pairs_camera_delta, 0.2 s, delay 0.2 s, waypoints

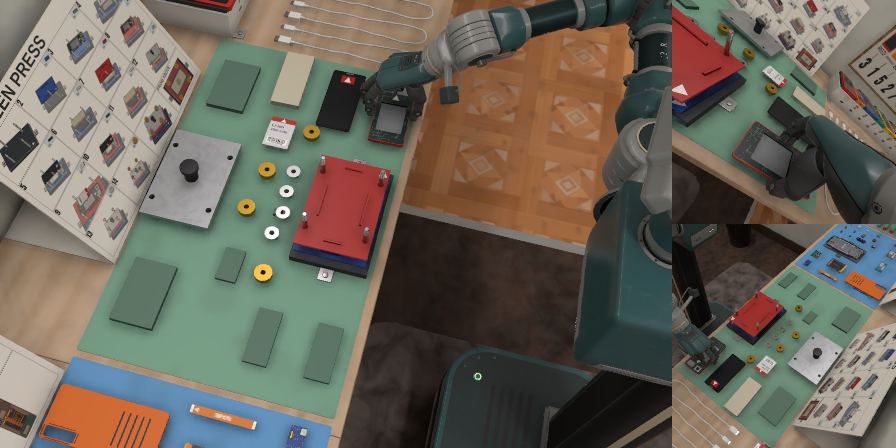R 104 -205 1306, -3 49 87, -97 -21 8, 61, tips 15 10 125, 23 86 126, 7 86 125, -10 40 62, -21 40 56. Base. Camera 1051, 2 -49 -87

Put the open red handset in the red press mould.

position x=+0 y=-17 z=-28 grip=-14 thumb thumb_x=+1 thumb_y=+21 thumb_z=-3 index index_x=-1 index_y=-10 index_z=+0 middle middle_x=+0 middle_y=-12 middle_z=-2 ring ring_x=+0 ring_y=+1 ring_z=-5 little little_x=+0 little_y=+0 little_z=-2 | base forward=+0 left=+0 turn_left=+0.0
